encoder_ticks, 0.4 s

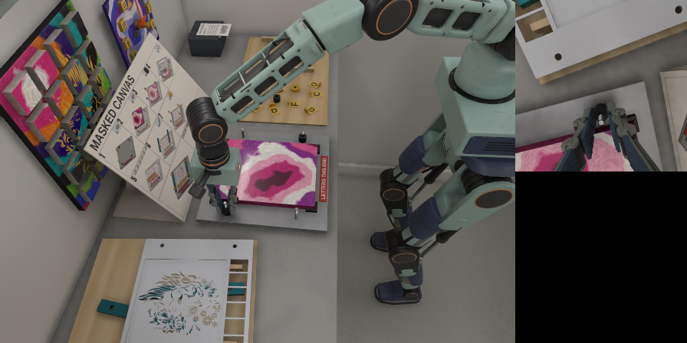R joints -27 64 -3 58 3 59 -64, 621 284 49, 0 0 -100, 100 -3 0, 20. Torso joints 426. Base. Camera 446 759 799, 11 -61 -78, -99 -11 -6
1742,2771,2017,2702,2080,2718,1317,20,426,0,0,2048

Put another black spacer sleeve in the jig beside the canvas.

1742,2777,2018,2696,2080,2718,1317,13,426,0,0,2048
